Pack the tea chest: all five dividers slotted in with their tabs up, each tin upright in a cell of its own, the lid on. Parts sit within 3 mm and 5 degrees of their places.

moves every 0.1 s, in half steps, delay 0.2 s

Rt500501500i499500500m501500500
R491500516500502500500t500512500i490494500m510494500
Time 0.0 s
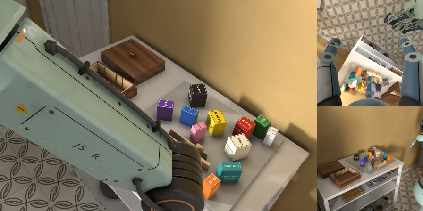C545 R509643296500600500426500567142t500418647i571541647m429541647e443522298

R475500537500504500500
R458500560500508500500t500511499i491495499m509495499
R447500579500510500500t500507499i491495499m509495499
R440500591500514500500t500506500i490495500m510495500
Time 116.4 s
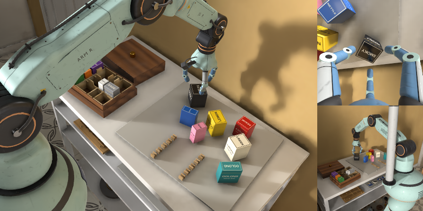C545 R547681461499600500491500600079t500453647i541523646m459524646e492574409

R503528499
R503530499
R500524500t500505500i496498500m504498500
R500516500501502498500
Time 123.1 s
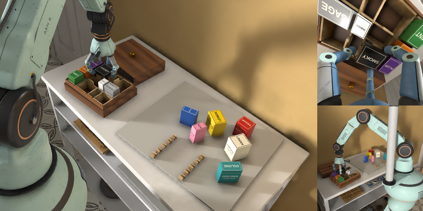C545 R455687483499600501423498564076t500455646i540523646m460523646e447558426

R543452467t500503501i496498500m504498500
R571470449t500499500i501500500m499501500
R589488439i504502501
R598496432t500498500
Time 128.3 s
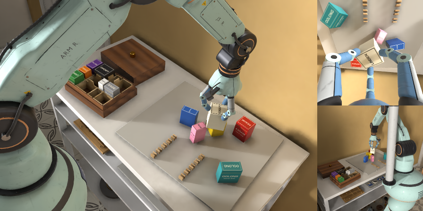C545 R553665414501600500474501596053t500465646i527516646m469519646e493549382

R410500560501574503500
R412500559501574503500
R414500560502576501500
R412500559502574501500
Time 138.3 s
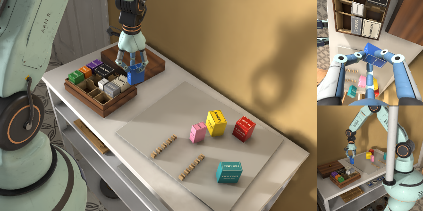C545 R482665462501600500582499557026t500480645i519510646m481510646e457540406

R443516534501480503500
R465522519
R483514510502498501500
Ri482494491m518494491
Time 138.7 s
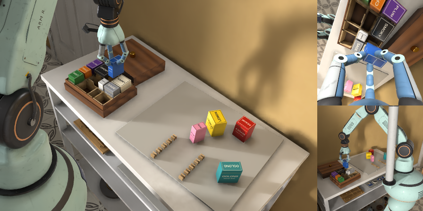C545 R465667472501600499565500576026t500480645i519510646m481510646e449542412

hold
hold
hold
R499512497502502496500
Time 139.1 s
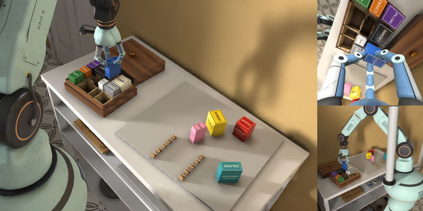C545 R462669473500600500564500577026t500480645i519510646m481511646e448543413

R498522495505502494500
R497524497
R498522499
R500522500
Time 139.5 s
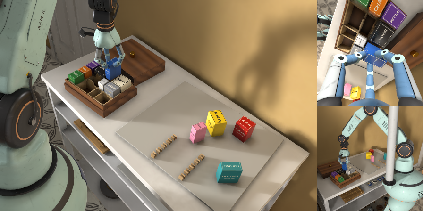C545 R462671472503600502565497576026t500480645i519510646m481511646e448543413

R502522501
R500524500
R500528500
R500532500
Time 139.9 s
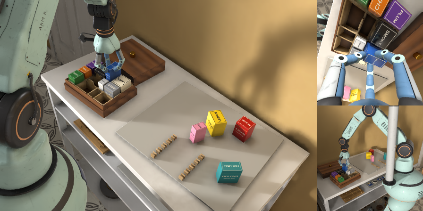C545 R462676472503600502565496576026t500480645i519510646m481511646e448546416

R500532500t500508497i481494491m519494491
R500520500
hold
R500500500
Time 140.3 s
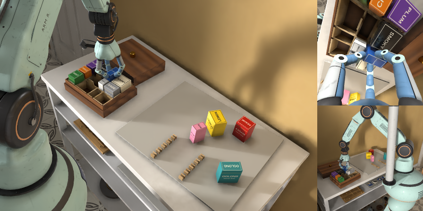C545 R462683472503600502565496576026t500480645i519510646m481511646e449550419

hold
Rt500506497i486496494m514495494
Rt500502499i495499498m505498498
Rt500499500i501500500m499501500
Rt500497500i502501500m497502500
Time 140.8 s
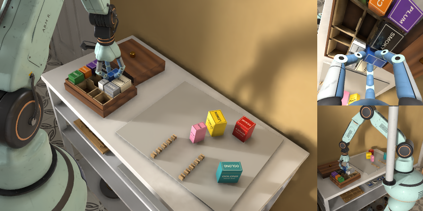C545 R462684472503600502565496576026t500480645i519511646m481511646e449551419

Rt500495500i504502500m496502500
hold
Rt500496501i503502500
Rt500497501m499501500
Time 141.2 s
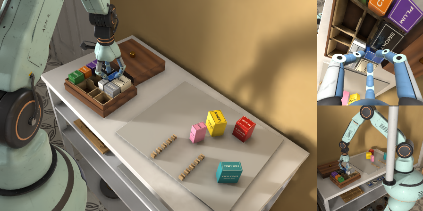C545 R462684472503600502565496576034t500476645i522512646m477513646e449551419

Ri501501500
hold
Rt500499500
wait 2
R513482490500502500500t500497500i502502500m498501500
R527464479500504500500
R548470462500506500500
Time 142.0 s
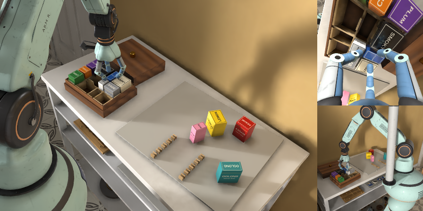C545 R462684472503600502565496576040t500472646i524514647m476514646e449551419

R567486449500506500500
R582494440500510500500
R590498435499512502500
R592500432497512501500
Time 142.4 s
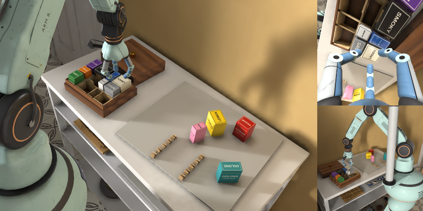C545 R472678465503600503568496574045t500469646i526515647m474515647e454545413

R590500431497512501500
R590500431498514499500
R592500432498514499500
R592500432499514502500
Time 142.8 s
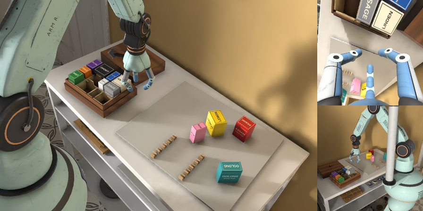C545 R492678450502600502574498567045t500469646i526515647m474515647e465543405

R591500433499514502500
R591500433498514499500
R589500433498512499500
R589500433498512499500
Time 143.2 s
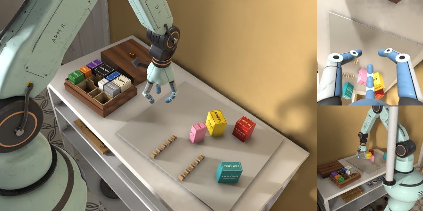C545 R512678435500600502581499559045t500469646i526515647m474515647e476544397

R586500435498510499500
R575500444498508499500
R562504453498508499500
R545512468
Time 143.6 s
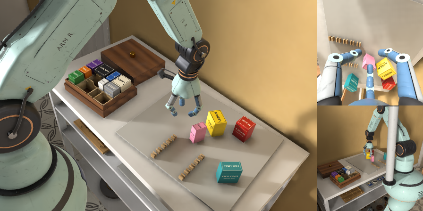C545 R529678422500600501585499552045t500469646i526515647m474515647e486546389

R529518478498502499500
R514514489
hold
hold
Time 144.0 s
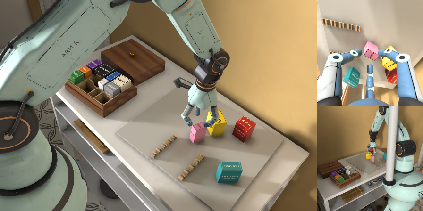C545 R542680413500600500588500548045t500469646i526515647m474515647e492550386

hold
R500514500500502500500
R500526500500504500500
R500528500
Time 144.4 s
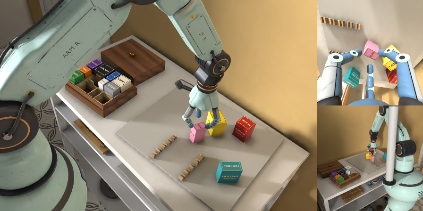C545 R542681412500600500588500548045t500469646i526515647m474515647e493551386

R500522500t500504500i496497500m504498500
R500516500
R500508500t500504500i496497500m504498500
R500502500t500504500i496498500m504498500
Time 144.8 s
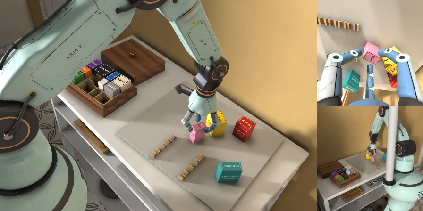C545 R542686412500600500589500547044t500470646i526515647m474515647e495554387

Rt500504500i496498500m504497500
Rt500504500i496498500m504497500
Rt500504500i499500500m501500500
Rt500501500i497498499m503499499
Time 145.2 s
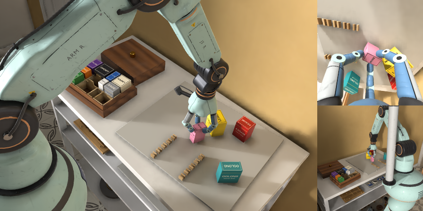C545 R542687412500600500588500547033t500476646i521512647m479512647e495555387

Rt500506498i490495496m510495496
R500496500t500510495i484491492m516491492
R500476500t500512494i483490491m517490491
R497454501t500511495i483491491
R489432504500498500500m517493492
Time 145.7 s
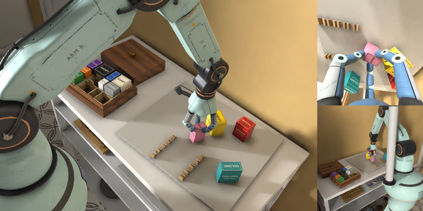C545 R542687412500600500588500547027t500479646i519510646m481510646e495554387

R475420511500496500500t500507497i483495492
R446426524500492500500
R420440537499490502500i482495492m518495492
R403466545499490502500t500506498
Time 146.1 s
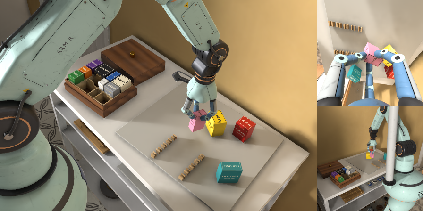C545 R538671414501600500587499548024t500482644i519508646m481508646e488545384

R397490548499488502500
R395502549499486502500i482495492m518496492
R395502549502486501500i482496492
R393500549502486501500
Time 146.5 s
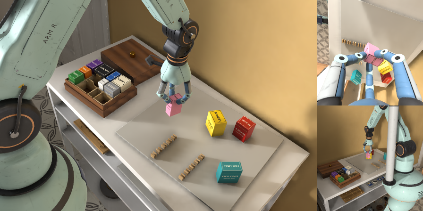C545 R517665424501600499583500556024t500482645i519509646m481508646e475536386

R390500550501486503500
R392500550501486503500i482496492m518496492
R392500550499486502500m518497492
R392500550499486502500t500505498
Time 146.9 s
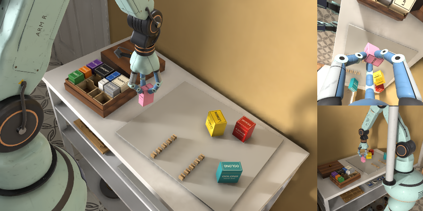C545 R493665435501600500576499565024t500482645i519509646m481509646e463532391

R393500549501486503500
R395500549501488503500i482497492
R397500548502490501500t500504498
R409504543502492501500i481497492m519497492
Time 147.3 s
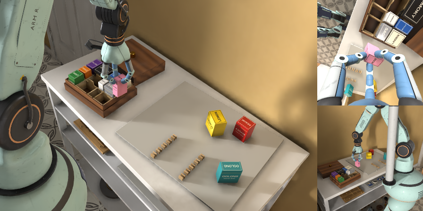C545 R470665445501600499569500572024t500483645i519509646m481509646e453531396

R423508536501494503500
R447516527
R466522518499498502500
R485516509t500503499
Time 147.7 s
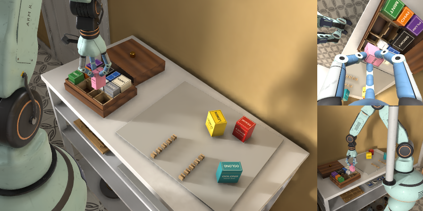C545 R451666454501600500565500576024t500483644i519510646m481510646e443533402

R497504503
R500498500502500501500
Rt500503499
R500502500503500499500m519497492
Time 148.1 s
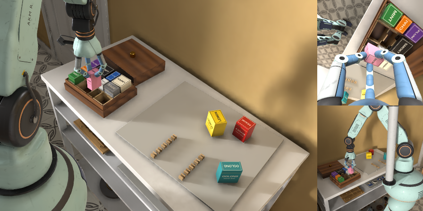C545 R448669455500600499565500576024t500483645i519510646m481510646e442535405

R497512497507500494500t500502499
R493520490510500491500
R494522493i480497491
R496522498m520498491
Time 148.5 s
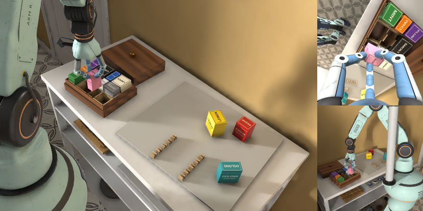C545 R448671455503600503565496576024t500482645i519510646m481510646e441535405

R500522500t500502499
R500522500
R500524500i480498491
R500528500
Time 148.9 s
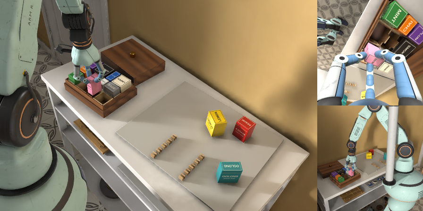C545 R447676454504600505564494576024t500482645i519510646m481510646e441536407

R500532500
R500534500i480497491
R500532500
R500526500503500499500
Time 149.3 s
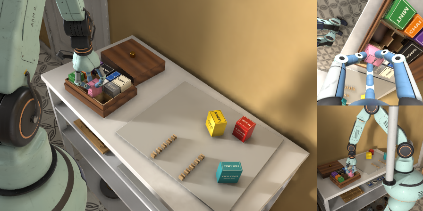C545 R447682454504600505564494576024t500483644i519510646m481510646e441540412

R500516500
R500510500
hold
hold
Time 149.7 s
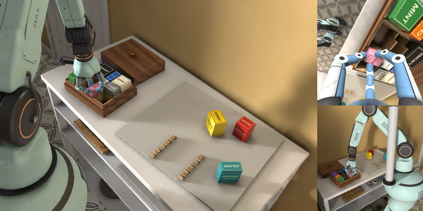C545 R447687454505600506564493576024t500483644i519510646m481510646e442544415

hold
Rt500501500i485498494m515498494
Rt500501500i495499498m505499498
Rt500499500i501501500m499501500
Rt500497500i503502500m497502500
Rt500494500i504503500m496503500
Rt500495500i503502500m497502500
hold
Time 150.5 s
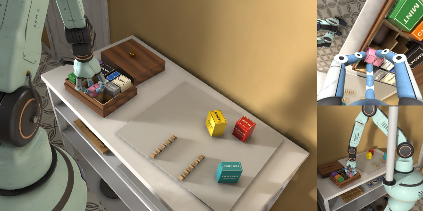C545 R447687454505600506564493576029t500481645i521511646m479511646e442544416

Rt500497501i501501500m499501500
Rt500496501
Rm499501500
Rt500497501
hold
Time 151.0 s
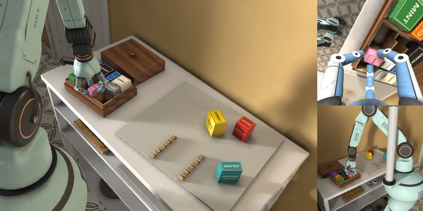C545 R447688454505600506564492576037t500475645i524513646m476513646e442544416

hold
R505474498t500487500i511507500m489507500
R517450497
R548454486497500501500
R580470477497502501500m496502500
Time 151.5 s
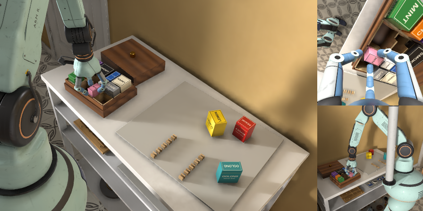C545 R447685454505600506564492576044t500470646i526515646m474515646e442543414

R604484474
R613496474497502501500
R616500471497504501500
R616500471
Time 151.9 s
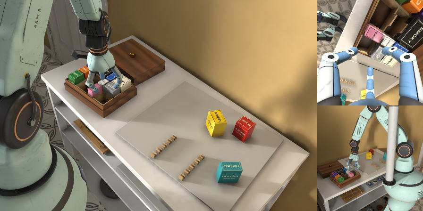C545 R463678450504600505565493576065t500459646i535520646m465520646e450538406

R616500471498504499500
R616500471497504501500
R616500471497504501500
R616500471498504499500
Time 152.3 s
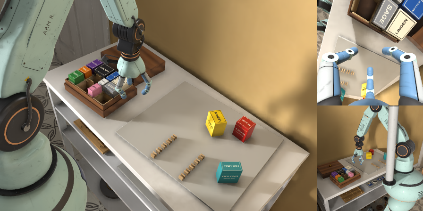C545 R489678444502600504567495574065t500459646i535520646m465520646e464540402

R616500471498504499500
R615500473498504499500
R613500472498504499500
R616500471498504499500
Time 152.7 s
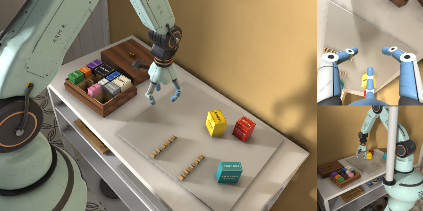C545 R514678437501600503569497572065t500459646i535520646m465520646e477545398

R613500472498504499500
R612500471
R601500475498502499500
R584504478498502499500
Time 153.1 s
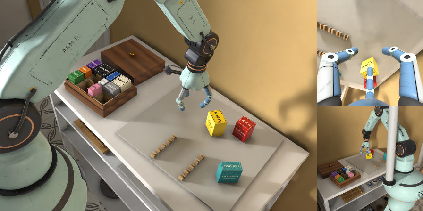C545 R539678431500600501571499570065t500459646i535520646m465520646e489553394

R561512486
R539518491
R520514496
hold
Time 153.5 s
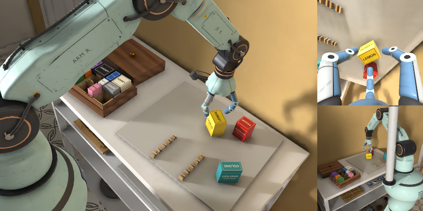C545 R558679426500600500572500569065t500459646i535520646m465520646e498562391

hold
hold
R500514500
R500526500499502502500
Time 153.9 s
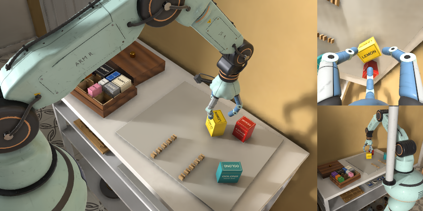C545 R560681426500600500572500569065t500459646i535520646m465520646e500564391

R502530501
R502524501t500504500i496498500m504498500
R500514500
R498508499t500504500i496498500m504498500
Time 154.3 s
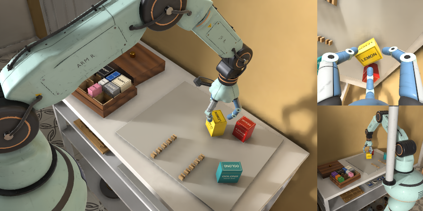C545 R560685426499600500573501569065t500459646i535520646m465520646e501568392

Rt500504500i496497500m504498500
Rt500504500m504498500
Rt500504500i496498500m504498500
Rt500504500i499500500m499500500
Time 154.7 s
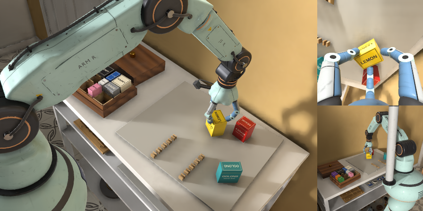C545 R560688426500600500573500569056t500464646i531518646m469518646e502569392

Rt500503499i495497498m505497498
Rt500508498i488493496m512493496
R500496500t500512496i483490494m518489493
R500476500i485491495m516490494
R497452501t500512496i488493496
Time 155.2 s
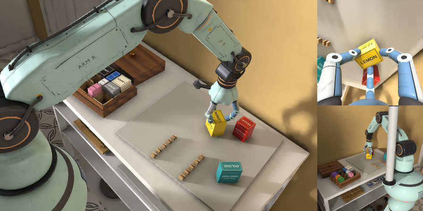C545 R560688426500600500573500569051t500467646i529517646m471517646e502569392

R489430504501496498500i489494496
R474418508500492500500t500512496m514489494
R444426517500490500500
R419442525500488500500
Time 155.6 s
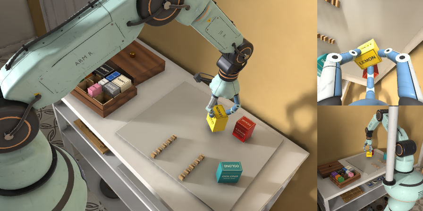C545 R560678426500600501572499570046t500467646i525514645m473517646e499562391

R400466532499486502500
R392488535497486501500
R390500536499484502500m513488494
R387500537499482502500
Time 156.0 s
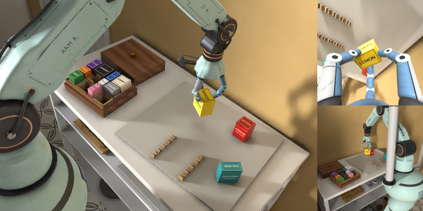C545 R543665431500600501565499576046t500468646i525514645m473517646e487548391

R387500537500482500500
R387500537500482500500
R390500536499480502500
R390500536501480503500
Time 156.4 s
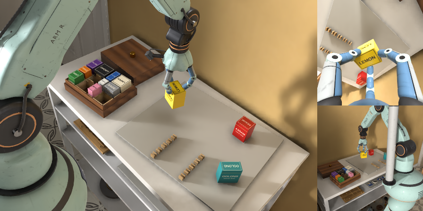C545 R519665439501600500555499583046t500467646i525514645m473516646e474541395

R389500538501482503500
R390500536499482502500i490494496m513487494
R387500537499482502500
R387500537499482502500
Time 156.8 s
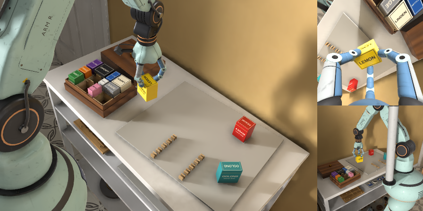C545 R494665447501600500542500591046t500467646i525514645m473516646e463537398

R387500537501482503500
R390498536501484503500
R390498536502486501500t500513496i491494497
R397500535500488500500
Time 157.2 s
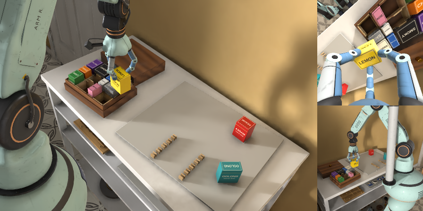C545 R470665455501600500529500596046t500467646i524514645m472516646e451535402

R407504531499488502500
R421508526501492503500
R443514520501496503500
R466520513
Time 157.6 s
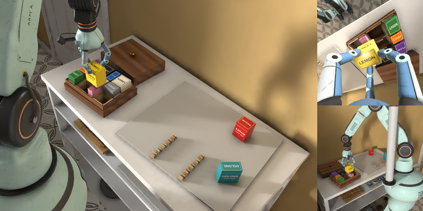C545 R447666463501600500520500598046t500467646i524514645m472516646e441536406

R484514506t500514495i492494497m513487494
R497504501
hold
hold
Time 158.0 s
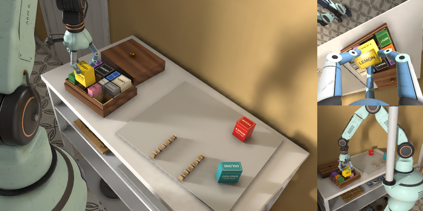C545 R438669466500600500518500598046t500467646i524514645m472516646e437538410

Rt500513496i493494497
hold
R498504504498498499500
R495514506497496497500
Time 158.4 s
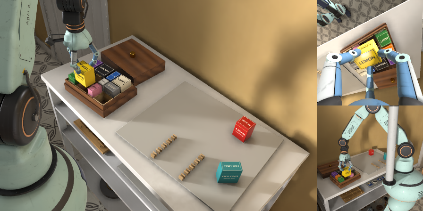C545 R438669466500600500518500598046t500467646i525514645m472516646e437538410

R495520506
R497522503499498497500
R500522500
R500522500i494495498m513486494
